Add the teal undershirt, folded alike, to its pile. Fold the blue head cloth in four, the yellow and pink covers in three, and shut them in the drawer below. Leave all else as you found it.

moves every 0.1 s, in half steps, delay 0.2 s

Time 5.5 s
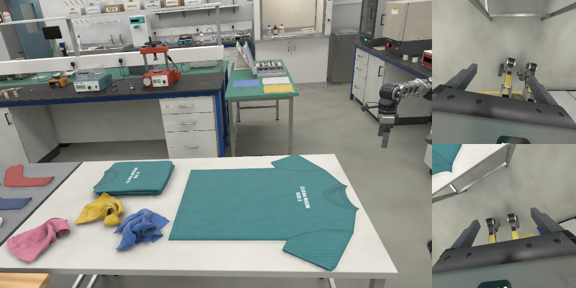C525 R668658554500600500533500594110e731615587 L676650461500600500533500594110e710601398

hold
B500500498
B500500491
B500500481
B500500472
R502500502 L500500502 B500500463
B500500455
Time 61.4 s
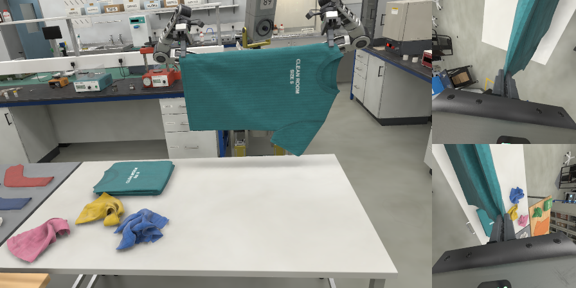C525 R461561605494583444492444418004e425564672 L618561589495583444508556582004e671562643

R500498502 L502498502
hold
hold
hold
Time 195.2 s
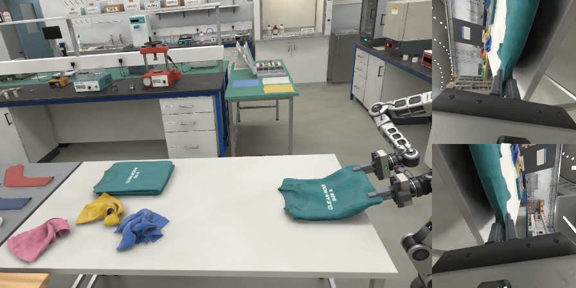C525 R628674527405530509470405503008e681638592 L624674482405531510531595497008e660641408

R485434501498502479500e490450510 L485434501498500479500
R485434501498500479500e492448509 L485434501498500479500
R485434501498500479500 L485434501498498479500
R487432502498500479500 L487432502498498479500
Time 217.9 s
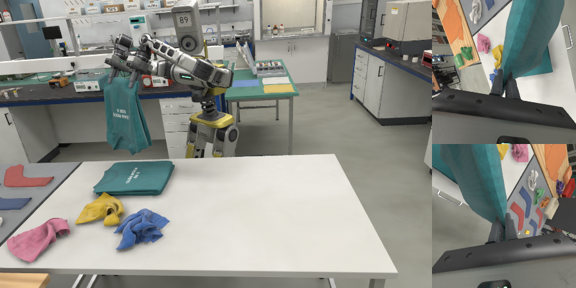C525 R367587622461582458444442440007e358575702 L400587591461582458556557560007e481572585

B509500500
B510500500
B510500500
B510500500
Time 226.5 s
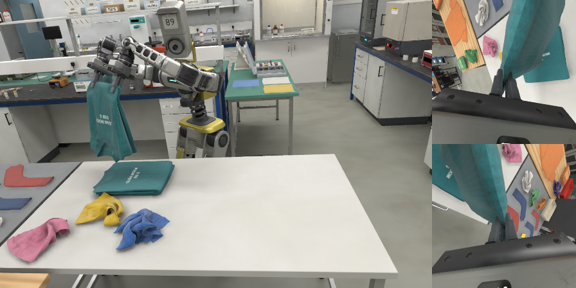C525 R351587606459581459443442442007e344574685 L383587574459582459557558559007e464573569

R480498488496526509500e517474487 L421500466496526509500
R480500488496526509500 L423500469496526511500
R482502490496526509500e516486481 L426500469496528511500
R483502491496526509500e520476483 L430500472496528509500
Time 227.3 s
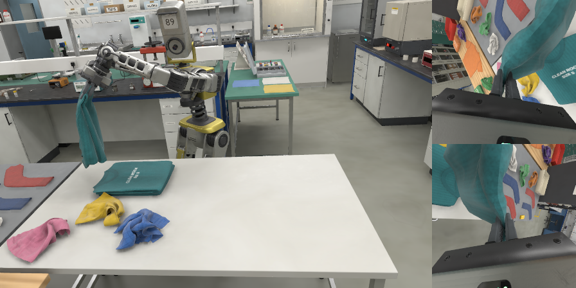C525 R344588602438574474434433467007e350566680 L354588562439575475567566534007e453579573

R486502497496526509500e528476481 L450502484496526509500
R488504498497528507500e525486476 L456504487496528509500
R490506498497528507500e525490474 L462506486496528509500
R490506500496526509500e529486477 L465506489496526511500
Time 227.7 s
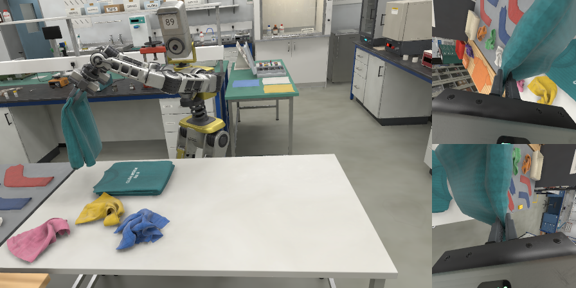C525 R341589601429569486433428482007e355561676 L342588558430570486567571519007e445581578

R489504502496526509500e531484477 L473506495494526511500
R491506502497526507500e531488477 L478506498494526509500
R493508503497522507500e524492480 L484508499497522507500
R493514503498516508500e517496485 L487512502497516507500
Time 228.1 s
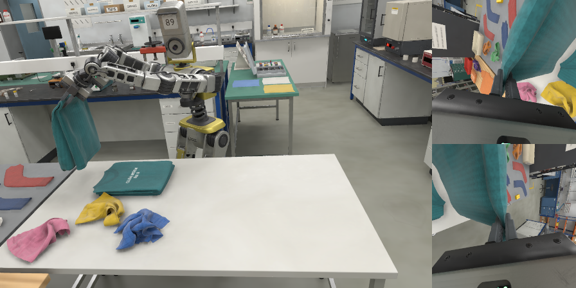C525 R338590601423564499436423497007e361559671 L335590556424564499564576503007e438582583

R493524503e510498492 L492522500497508506500
R494534501499502504500e501504496 L494534501499504504500
R494544501 L494546499499500504500
R494554501500500502500 L494554501499500504500
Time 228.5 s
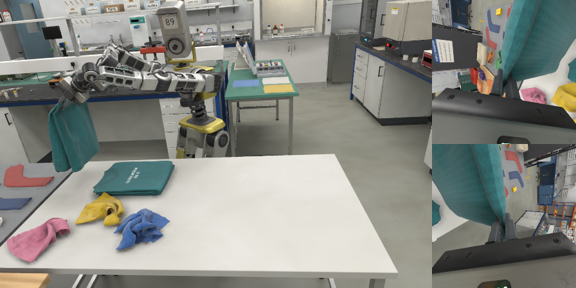C525 R337593601421561508439421505007e365558667 L332593556421561508560579494007e434582588

R496564501501502504500 L494562499
R496566501 L496566499499500504500
R498564502500500502500 L498564500499500504500
R498556502500500502500e493518493 L500556500
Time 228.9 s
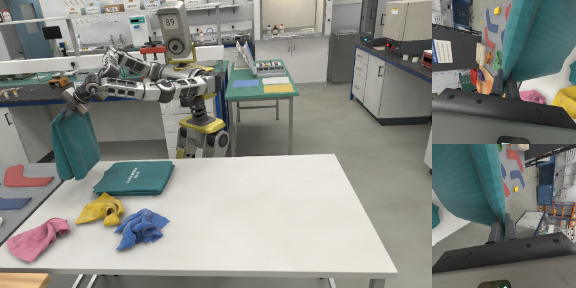C525 R336605601420559508441419506007e363562666 L331605556420559508559581494007e437592582

R498542502 L498540502
R500528500500500502500 L500528500500500502500
R500514500 L500516500
hold
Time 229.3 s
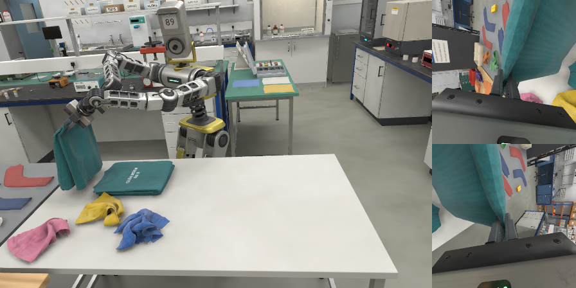C525 R335617601419558508442418506007e361566664 L330616556419558508558582494007e440601579

hold
hold
hold
hold
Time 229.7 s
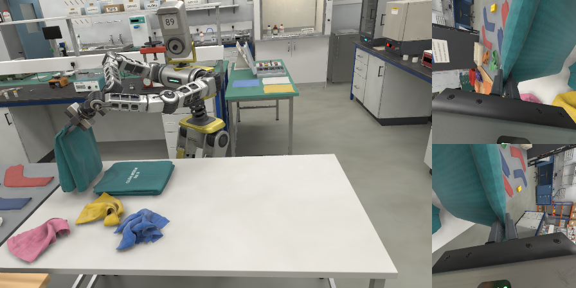C525 R335619601419558508443418506007e361567664 L330619556418557507557582494007e440602579

R502498502 L500498500500502500500
hold
hold
hold
hold
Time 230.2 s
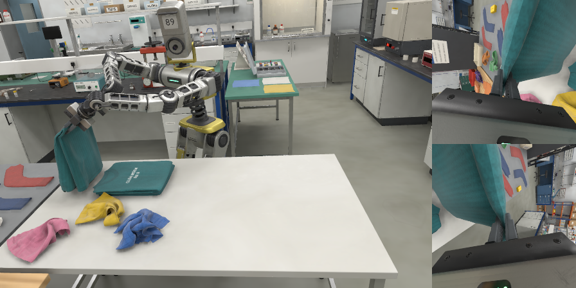C525 R335618602419558508443418506007e361567664 L330618556419558508557582494007e440602579

hold
R500502500 L502502500
R504510499 L506510499500500502500
R511518498 L511518496
R521520496 L521520496500500500500
R529516496498500498500 L531516498501500496500
R540512495499500494500 L542514496499500494500e538508471
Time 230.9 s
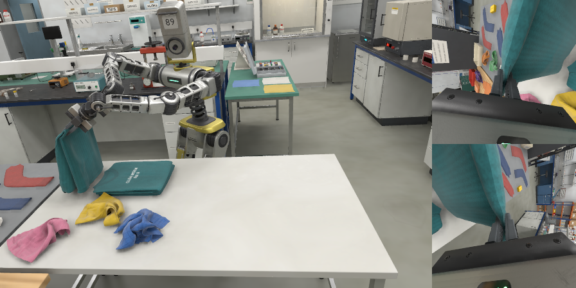C525 R336620601419558508443418506007e361568663 L331621556418557508557582494007e442604578

R545508497499500494500 L546508495499500494500e543502470
R550506495499500494500 L548504495499500494500
R552506496500502492500 L550506495500502492500
R548508495500502492500 L548508495500502492500
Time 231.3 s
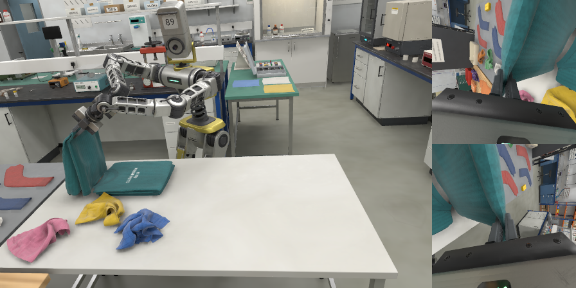C525 R344623600421560508440420506007e363569661 L339623555421560508560580494007e450606572

R545510497500500492500 L546510495500500492500
R545514497498500491500 L545514497498500491500
R545516497498500489500 L545516497498500489500
R544520496498500489500e512504488 L544518494498502489500
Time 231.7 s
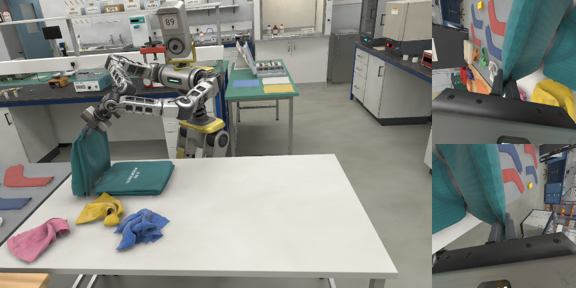C525 R354625599424565508435424506007e366570658 L350625554424565507565576494007e459608567

R544522496500500490500 L544520494500502490500
R544522496500502490500 L544522496500500490500
R544522496498502489500 L542524496498500489500
R540522495498500491500 L540524495498500491500
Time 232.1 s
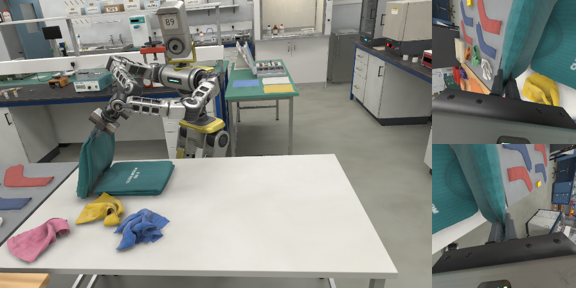C525 R364629599429571507430429507007e368572655 L359629553429570507570571493007e466609565

R540524495500500492500 L540524495500500492500
R540526495500500492500 L540526495500500492500
R539526497499500494500 L540528495500502492500
R537528497499500494500 L537528497499502494500
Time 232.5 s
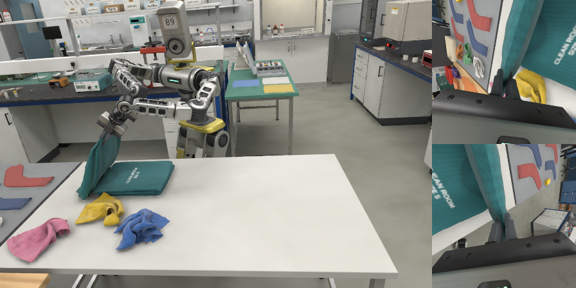C525 R374635597435576507425435508007e371576652 L369635552435575506575566493007e475611563

R535528497500500492500 L535528497499500494500
R533528496500500492500 L533528496499500494500
R527524497499500494500 L529524497499500494500
R521520498499500496500 L521518498499500494500
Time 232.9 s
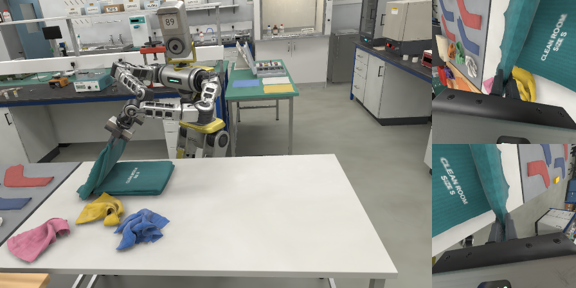C525 R381640597438578506422438507007e373578649 L376640551438578506578562492007e480612562

R515514499 L515514499e509494498
R506506499498500498500
R502502500
hold
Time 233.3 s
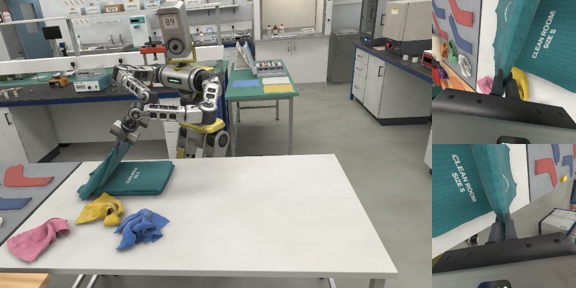C525 R386644596441580506420440508007e375581648 L381645551441580506580559492007e483613562

hold
hold
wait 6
R498500502500502500500 L498500502500502498500 B500500501
B500500504
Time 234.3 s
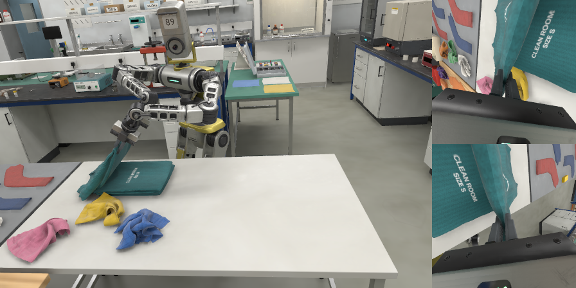C525 R386645596441581506420441508007e375581648 L381645551441580506580559492007e484612562

R497500504 L495500503 B500500506
R497500504 L493500503 B500500508
R495498505500502500500 L491500506500502500500 B500500509
R491500506500504500500e495492505 L486500508500504500500 B500500512
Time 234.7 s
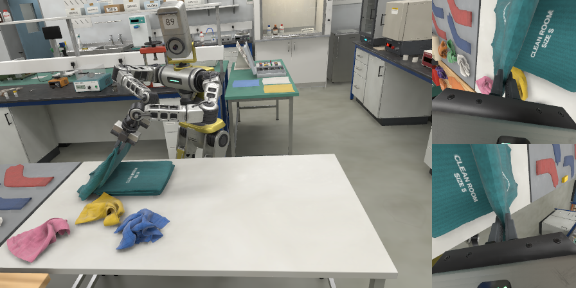C525 R386645596441581505420441507007e375581647 L382645550441581506580559493007e484612562

R490500510500504500500 L484500509500504500500 B500500514
R488500512500504500500 L482498511500504500500 B500500515
R485500513500506498500 L477498514498506500500 B500500516
R481500515500508498500 L473500515498506500500 B500500518
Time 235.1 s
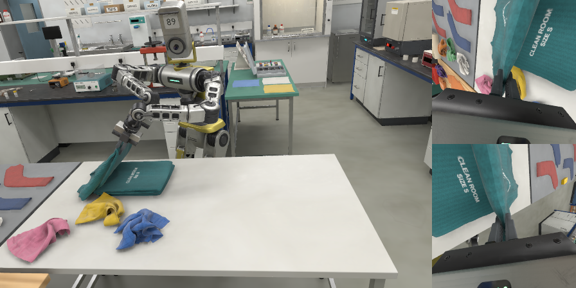C525 R388645595441580505420441506007e375580645 L384645549441581505580559494007e485612563

R480500517500508500500 L470500517500506500500 B500500520
R480500519500506500500 L470500517500508500500 B500500521
R478500518500506500500 L466498520500508500500 B500500522
R476498520500508500500 L463500521500508498500 B500500522
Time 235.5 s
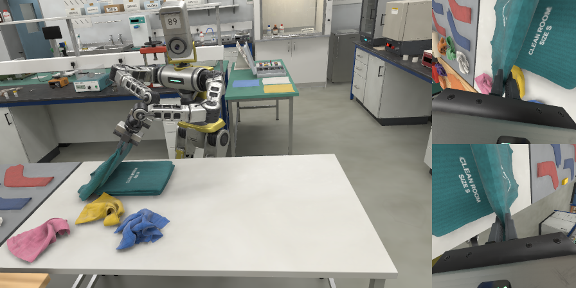C525 R388645594441581504420441506007e373580643 L385645549441580504580559495007e486613565

R473500521500510500500 L461500523500508498500 B500500523
R473500521500510500500 L461500523500508500500 B500500524
R473500523500510500500 L459500523500510500500 B500500524
R473500523500510500500 L459500523500510500500 B500500524
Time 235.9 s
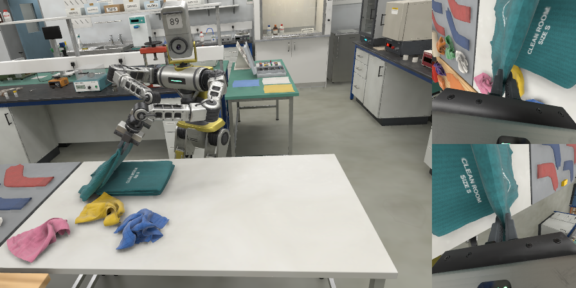C525 R389645594441581504420441505007e371580639 L386645548441581504581559496007e486613569

R471500523500510498500e479488516 L457498524498510500500 B500500524
R471500523500510498500e476490518 L457498524498508500500 B500500524
R473498523500510500500 L457498524500508500500 B500500524
R471500523500510500500 L457500524500510500500 B500500523
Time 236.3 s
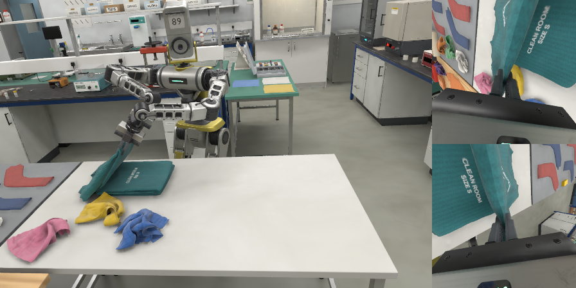C525 R389645593441581504419441505007e370579636 L387645548441581503581559495007e485612572

R471500523500508500500 L459500525500510500500 B500500522
R473500523500508500500 L459500523500510500500 B500500521
R473498521500510500500 L459500523500508500500e462486509 B500500520
R476500520500510500500 L461500521500508500500e464488509 B500500519
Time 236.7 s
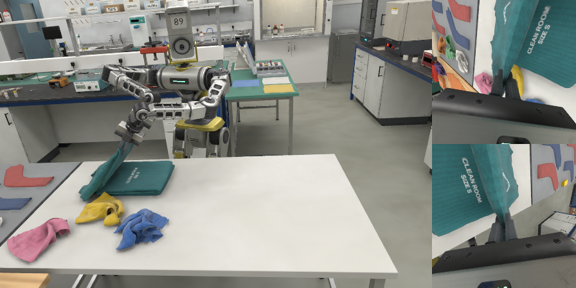C525 R389645594441581504420441505007e367578633 L386645548441581504581559495007e484612576

R476500520500508500500 L464498519500508500500 B500500518
R478500518500508498500 L466500520500508500500 B500500516
R480500519500508498500 L468498518498506500500 B500500514
R480500517500506500500 L470500517498506500500 B500500512
